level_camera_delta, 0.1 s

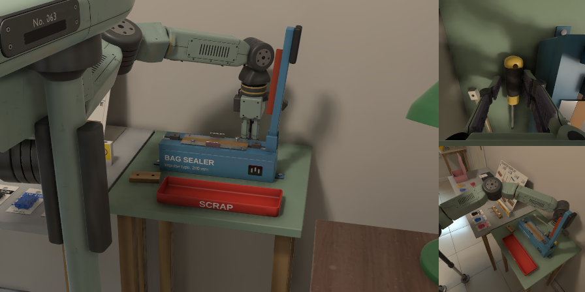R 96 612 1341, 0 100 0, -19 0 -98, 42. Base. Camera 642, 1 41 91, 100 -3 0

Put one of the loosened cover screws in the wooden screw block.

R500472500 B500500500
